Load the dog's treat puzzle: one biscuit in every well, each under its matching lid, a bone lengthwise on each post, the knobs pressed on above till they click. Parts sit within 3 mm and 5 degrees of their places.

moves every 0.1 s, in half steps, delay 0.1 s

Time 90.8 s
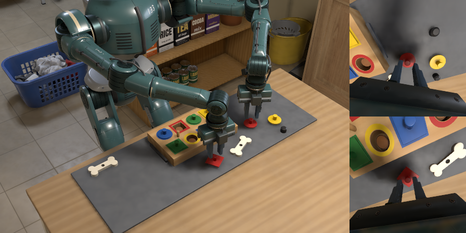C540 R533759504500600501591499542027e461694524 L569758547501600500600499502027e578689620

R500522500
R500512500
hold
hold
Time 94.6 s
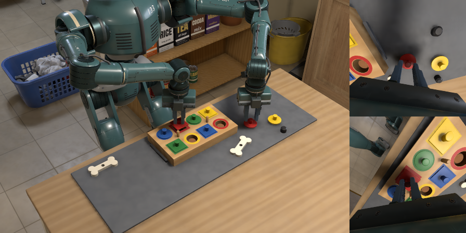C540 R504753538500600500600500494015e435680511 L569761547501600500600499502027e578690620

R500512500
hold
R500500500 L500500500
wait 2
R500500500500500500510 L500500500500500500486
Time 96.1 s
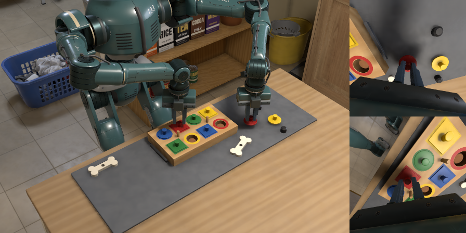C540 R504752538500600500600500494023e435680511 L568759547501600500600499502015e578690620

R442470466500522500500 L432428481
R418480452500532500500 L411448476
R406488443500538500500e393486489 L404474476
R402492440500540500500 L407492477
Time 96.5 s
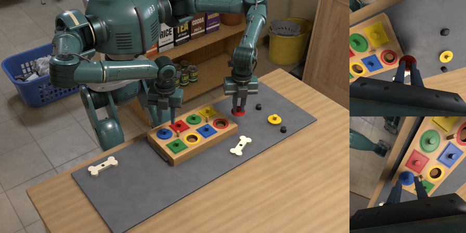C540 R490746530500600501597500475033e422677508 L553746543501600500600499502015e576683616

R400496441501540502500 L427508481
R400500441501540502500 L459522489
R400502441499540503500 L486530496e495504491
R401504443499540503500 L497524499e499502498
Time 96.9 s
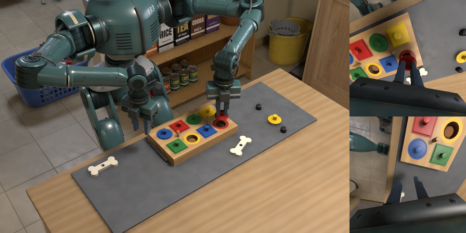C540 R470745518501600501586500449033e398677509 L541748539501600500600499502015e571683608

R401510443498540501500 L500514500
R401518441500540500500
R410530445501536502500
R423542453499530503500e442522528
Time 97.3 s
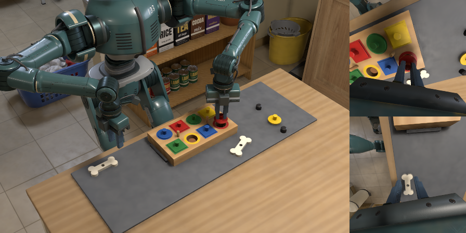C540 R449748505501600501567500426033e377682514 L540751539501600500600499502015e571684607

R446548469498520501500e465514520
R470546483498510501500e484510509
R489536492e500512500
R499526498500500500500
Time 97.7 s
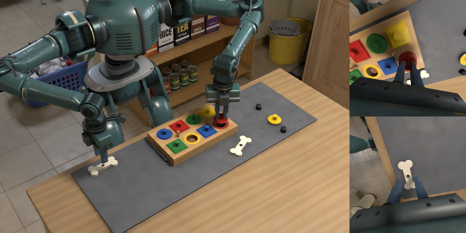C540 R440757499500600500558500418033e368686519 L541751539501600500600499502015e571684607

R501516502
hold
hold
R502500499
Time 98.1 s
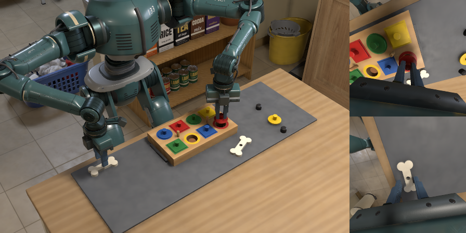C540 R440760500500600500558500418033e369687518 L541751539501600500600499502015e571684607

hold
R500500500
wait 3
L500514500
L500526500
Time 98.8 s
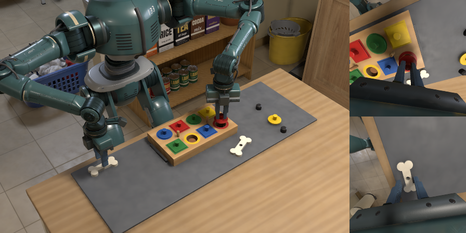C540 R440760499500600500558500418033e369687518 L541751539501600500600499502015e571684607

L500530500
L500522500
L500512500
hold
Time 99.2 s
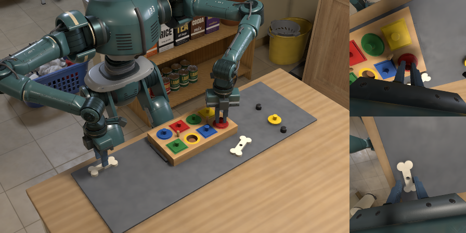C540 R440760499500600500558500418033e369687518 L541756539501600500600499502015e571687607

hold
L500500500500500500510
L500500500500500500507
hold
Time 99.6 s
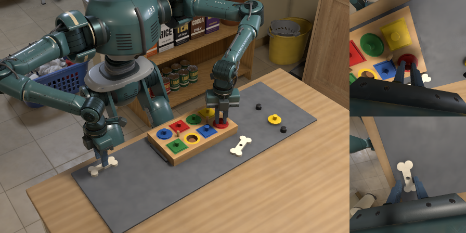C540 R440760499500600500558500418033e369687518 L541757539501600500600499502020e571687607

hold
L500488500
L500464500
L513450502500500500505
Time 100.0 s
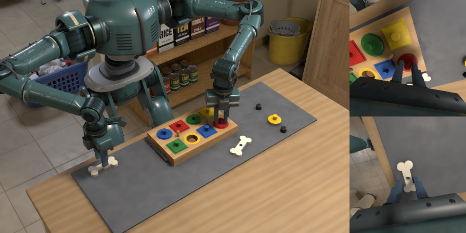C540 R440760499500600500558500418033e369687518 L541756539501600500600499502022e571687607

L536452507
L566468516e518480536
L592480522
L609492526
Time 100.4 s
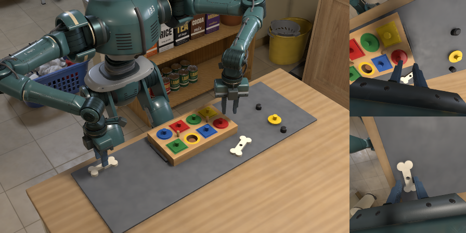C540 R440760499500600500558500418033e369687518 L550746542501600500600499502027e573683611

L613500526
L613506526
L613512526e513508536
L606520525e510510526
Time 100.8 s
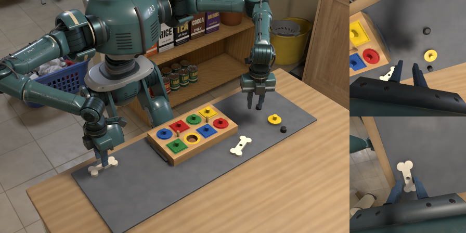C540 R440760499500600500558500418033e369686518 L574746547501600501600499502027e578684621

L597530521e507516517
L571540515e504518507
L539542508
L513536502
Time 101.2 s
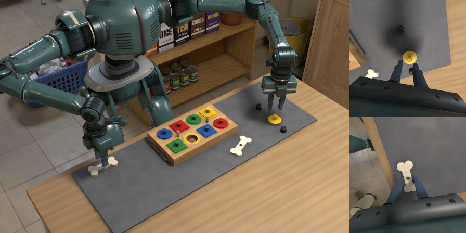C540 R440760499500600500558500418033e369686518 L591753551501600501600499502027e579687625

L503526501
L500516500
hold
hold
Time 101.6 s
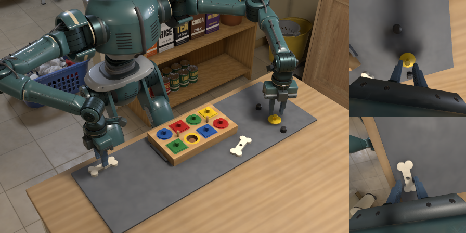C540 R440760499500600500558500418033e369686518 L592758552501600501600499502027e580690625

hold
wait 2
L500514500
L499528498
L500532500
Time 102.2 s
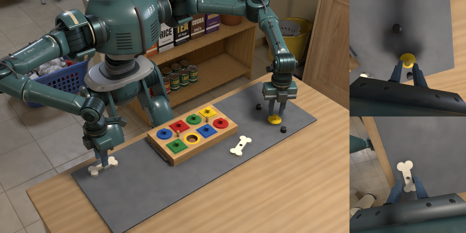C540 R440760500500600500558500418033e369686518 L592760552501600501600499502027e580690624

L500522500
L500512500
hold
hold
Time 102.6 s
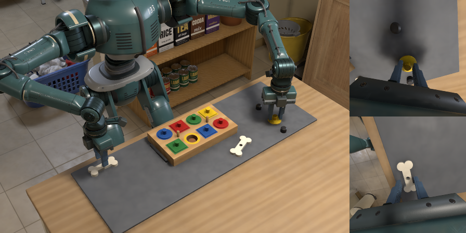C540 R440760500500600500558500418033e369686518 L592764551501600501600499502027e579693624

hold
hold
L500500500500500500486
hold
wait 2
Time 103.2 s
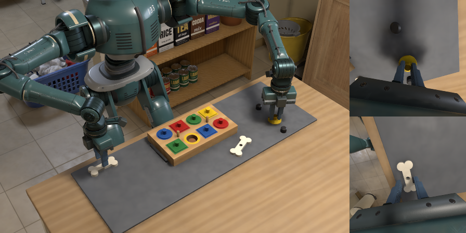C540 R440760499500600500558500418033e369686518 L592764551501600501600499502017e579693624

L500500500500500500494
hold
L497486499500500500490
L491462496
L471440489
L444434481
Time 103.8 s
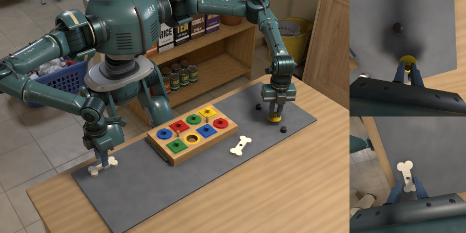C540 R440760499500600500558500418033e369686518 L591759551501600501600499502015e579691624

L419442470e490468478
L403458463e485472465
L397476459e481480458
L392486459e478488453
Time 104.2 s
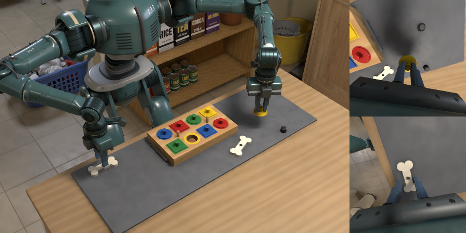C540 R440760499500600500558500418033e369686518 L573748544502600501600498502015e578685620

L392492459e474492450
L392496459e470494446
L394500458e464496440
L392500459e460496440
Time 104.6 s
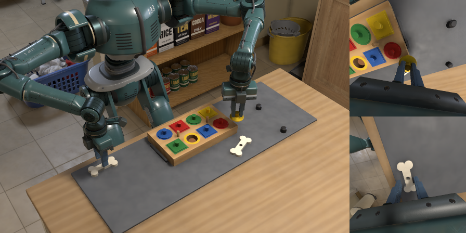C540 R440760500500600500558500418033e369686518 L554747537502600500600498502015e572683609

L392500459e453498437
L391500458e449504437
L397502459e445504439
L406504463e444502444
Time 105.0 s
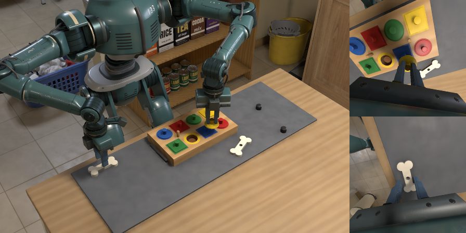C540 R440760499500600500558500418033e369686518 L528747527501600500600499502015e562683596

L426508470e454506459
L450512480e469510474
L474516490e483508486
L491518496e495510496
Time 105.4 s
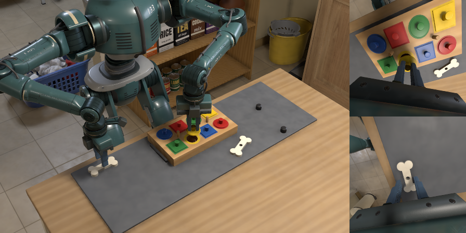C540 R440760499500600500558500418033e369686518 L515749522501600500600499502015e553684586

L500514500e499506498
hold
hold
hold
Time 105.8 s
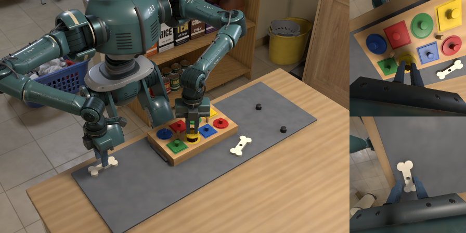C540 R440760499500600500558500418033e369686518 L514751521501600500600499502015e552685586

L500500500
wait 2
L500514500
L500526500
L500530500
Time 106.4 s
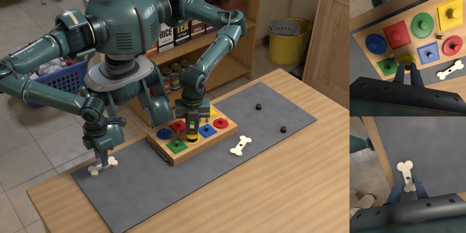C540 R440760500500600500558500418033e369686518 L514753521501600500600499502015e552686586

L500522500
L500512500
hold
hold
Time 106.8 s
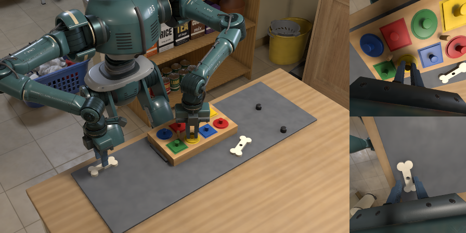C540 R440760500500600500558500418033e369686518 L514757521501600500600499502015e552688585

L500502500501500502510
L500502500501500502507
hold
hold
L500486500
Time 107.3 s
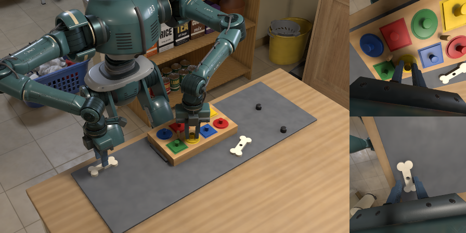C540 R440760499500600500558500418033e369686518 L514757521501600500600499502022e552689585

L500462500
L511444499500506500511
L527436499499514498500
L554450497500524500500e518470520
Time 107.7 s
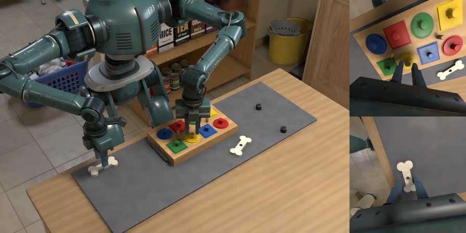C540 R440760499500600500558500418033e369686518 L515750521501600500600499501025e552686586

L579472494500532500500
L599494493500538500500
L604506492500540500500
L606516493500540500500
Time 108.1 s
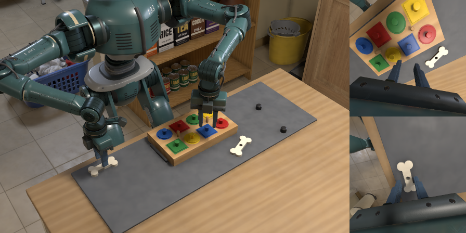C540 R440760500500600500558500418033e369687518 L530744520501600500598499479033e557683590

L604528494500540500500
L591542495500538500500
L568556494499534498500
L543556494499524498500e500528500
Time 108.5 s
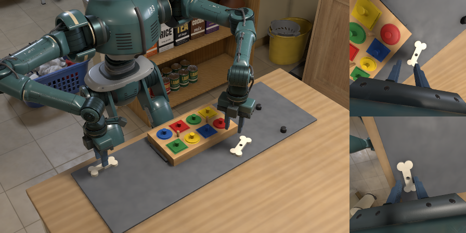C540 R440760500500600500558500418033e369686518 L551749519500600501588500453033e561688593

L520548498499512498500e499518498
L504534500
L500524500500502500500
L499514498
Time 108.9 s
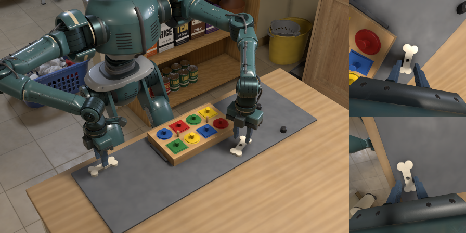C540 R440760499500600500558500418033e369686518 L556759519501600500582499443033e561693593

hold
hold
hold
L500500500
hold
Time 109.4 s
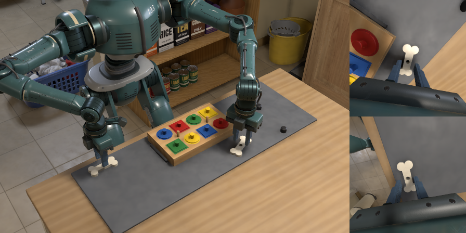C540 R440760499500600500558500418033e369686518 L556761519501600501582500443033e560694593

hold
L500514500500498500500
L501530502500496500500
L498534501
L500524500
L500512500
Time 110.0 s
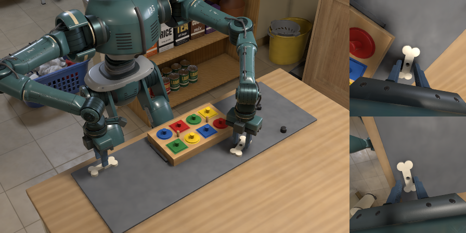C540 R440760499500600500558500418033e369686518 L556765519501600501583500444033e560696593

L500504500
hold
L500500500
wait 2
L500500500500500500485
hold
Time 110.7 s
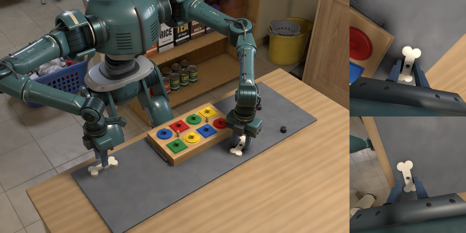C540 R440760499500600500558500418033e369686518 L556767519501600501583500444033e560697592

hold
hold
L500486500500502500490
L500462500500504500500
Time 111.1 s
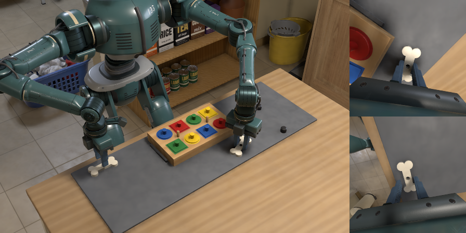C540 R440760499500600500558500418033e369686518 L556767519501600501583500444022e560697592

L497432502500508500500
L492410507500512500500e511448515
L485398513500516500500e512440516
L473402525500522500500e515444523
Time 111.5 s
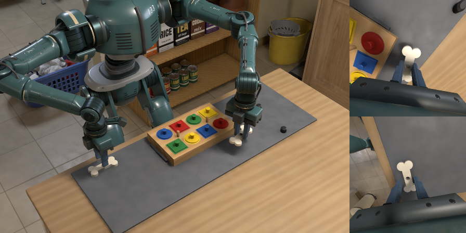C540 R440760499500600500558500418033e369686518 L555752520501600500579499439021e562691594

L455426539500524500500
L443456553500524500500
L430484562501524502500
L422502569501524502500e521492529
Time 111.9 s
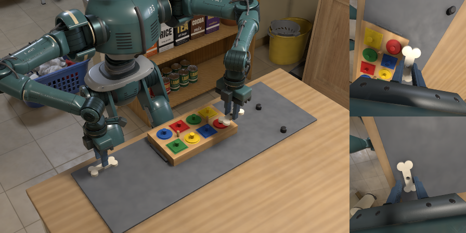C540 R440760500500600500558500418033e369686518 L545739528501600499568499426021e566682600

L423518566503520501500e515496523
L432532559502514499500e511504515
L452540541501508502500e506512506
L475540521501504502500e503516501
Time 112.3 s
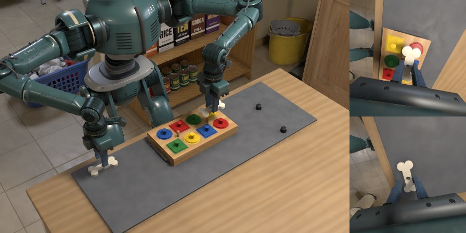C540 R440760500500600500558500418033e369686518 L530743541502600500557499418021e569681605

L492534507
L498526501
L500514500
hold
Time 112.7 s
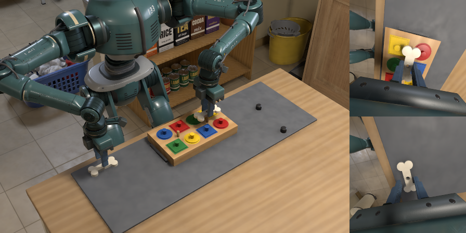C540 R440760499500600500558500418033e369687518 L529749543501600500557500418021e570684605

hold
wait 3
L500508500
L499516498
L500520500500502500500
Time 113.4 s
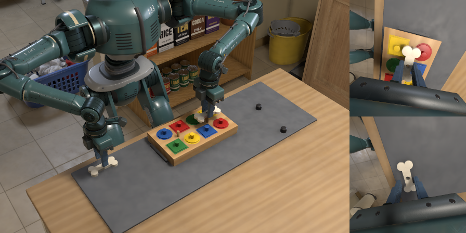C540 R440760500500600500558500418033e369687518 L529750543501600500557500418021e570685605

L500516500
L500510500
hold
hold
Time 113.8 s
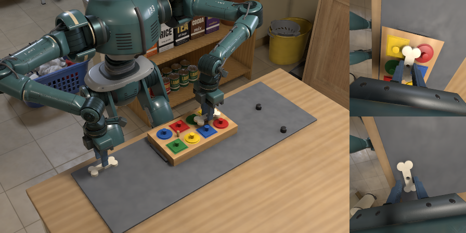C540 R440760500500600500558500418033e369687518 L529753542501600500556499417021e570687605

hold
R500516500 L500508500
R500530500 L500516500
R500532500 L500520500
R500524500 L500516500
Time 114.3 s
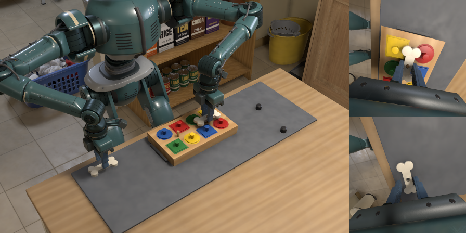C540 R440763500500600500558500418033e369687518 L529755542501600500556499417021e570687604

R500514500 L500508500
hold
L500500500
hold
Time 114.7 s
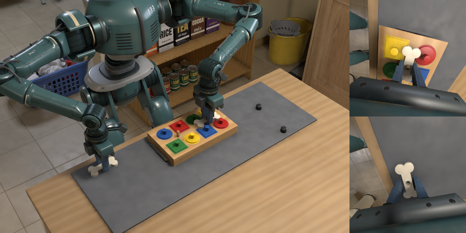C540 R440766500500600500558500418033e370688517 L529757542501600500556499417021e570689604

hold
R500500500500500500485 L500500500500500500510
L500500500500500500507
hold
hold
